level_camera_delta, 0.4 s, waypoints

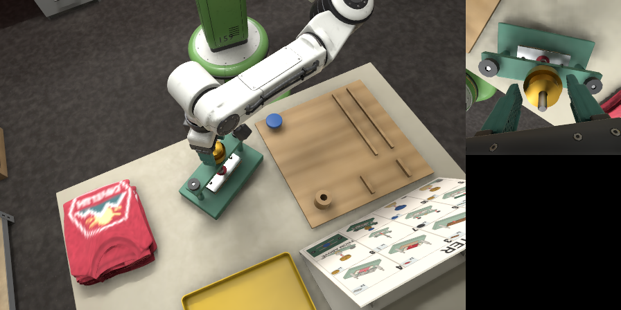R -115 683 366, 0 100 0, -27 0 -96, 62. Base. Camera 1660, -9 89 45, 99 10 0

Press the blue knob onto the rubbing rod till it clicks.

R501476501500500500500 B500500500
